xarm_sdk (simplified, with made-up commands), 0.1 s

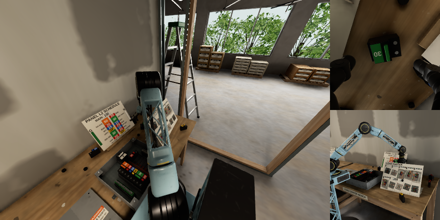R 645 -498 117, 4 3 -100, 85 52 5, 103, tips 0 -64 176, 30 122 160, 0 62 178, -30 122 160. Base. Camera -13 128 836, 44 -70 -56, -84 -53 0
arm.set_servo_cartesian([645.1, -497.7, 117.4, 177.0, 0.1, 121.4])
arm.set_gripper_position(576)
arm.move_thumb(0.0, -64.3, 175.8)
arm.move_index(30.3, 121.6, 159.8)
arm.move_middle(0.0, 62.3, 178.0)
arm.move_ring(-30.3, 121.6, 159.8)
base.move(0.0, 0.0, 0.0)

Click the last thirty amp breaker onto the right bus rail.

arm.set_servo_cartesian([643.8, -497.4, 101.1, 176.0, 0.1, 133.9])
arm.set_gripper_position(581)
arm.move_thumb(0.0, -64.8, 175.8)
arm.move_index(30.3, 125.5, 155.9)
arm.move_middle(0.0, 62.7, 178.0)
arm.move_ring(-30.3, 125.5, 155.9)
base.move(0.1, 0.0, 0.0)
